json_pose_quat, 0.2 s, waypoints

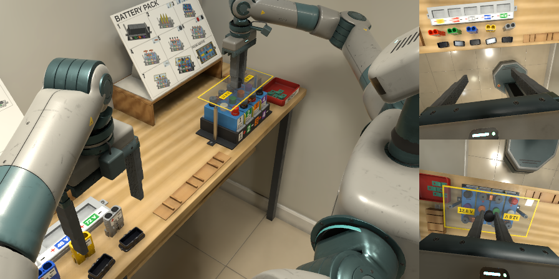R 587 -436 169, 0 0 -100, 7 100 0, 29. L 451 287 292, 0 0 -100, 0 -100 0, 128. Base. Camera 81 565 803, 41 -67 -62, -85 -53 0
{"right": {"position": [0.587, -0.436, 0.169], "rotation": [0.001, -0.037, -0.999, -0.001], "gripper": 0.029}, "left": {"position": [0.451, 0.287, 0.292], "rotation": [0.000, 1.000, 0.000, -0.001], "gripper": 0.128}, "base": [0.000, 0.000, 0.000]}

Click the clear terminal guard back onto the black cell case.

{"right": {"position": [0.586, -0.437, 0.166], "rotation": [0.000, -0.037, -0.999, 0.000], "gripper": 0.001}}
